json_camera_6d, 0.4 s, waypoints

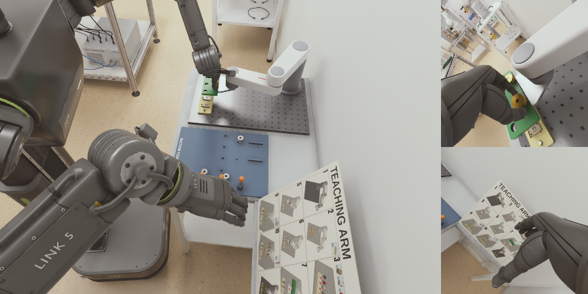R -17 104 477, -2 57 82, 100 -3 5, 81, tips 13 -10 103, 18 89 104, 3 90 105, -11 90 102, -24 88 86. L -19 -227 995, -2 57 82, -14 81 -57, 13, tips 12 -21 104, 12 -57 104, 6 -36 56, -8 -33 51, -18 -33 45. Base. Camera 807, 2 -57 -82
{"right": {"position": [-0.017, 0.104, 0.477], "rotation": [-0.052, -0.822, 0.568, 0.998, -0.032, 0.045], "gripper": 0.081, "thumb": [0.013, -0.010, 0.103], "index": [0.018, 0.089, 0.104], "middle": [0.003, 0.090, 0.105], "ring": [-0.011, 0.090, 0.102], "little": [-0.024, 0.088, 0.086]}, "left": {"position": [-0.019, -0.227, 0.995], "rotation": [0.990, 0.125, -0.061, -0.137, 0.812, -0.568], "gripper": 0.013, "thumb": [0.012, -0.021, 0.104], "index": [0.012, -0.057, 0.104], "middle": [0.006, -0.036, 0.056], "ring": [-0.008, -0.033, 0.051], "little": [-0.018, -0.033, 0.045]}, "base": [0.000, 0.000, 0.000]}

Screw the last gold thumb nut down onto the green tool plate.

{"right": {"position": [-0.016, 0.105, 0.477], "rotation": [-0.052, -0.821, 0.568, 0.998, -0.029, 0.050], "gripper": 0.081, "thumb": [0.013, -0.010, 0.103], "index": [0.018, 0.089, 0.104], "middle": [0.003, 0.090, 0.105], "ring": [-0.011, 0.090, 0.102], "little": [-0.024, 0.088, 0.086]}, "left": {"position": [-0.018, -0.228, 0.995], "rotation": [0.936, 0.303, -0.181, -0.352, 0.765, -0.539], "gripper": 0.000, "thumb": [0.013, -0.030, 0.102], "index": [0.013, -0.049, 0.103], "middle": [0.005, -0.037, 0.059], "ring": [-0.008, -0.034, 0.053], "little": [-0.017, -0.033, 0.048]}, "base": [0.000, 0.000, -0.001]}
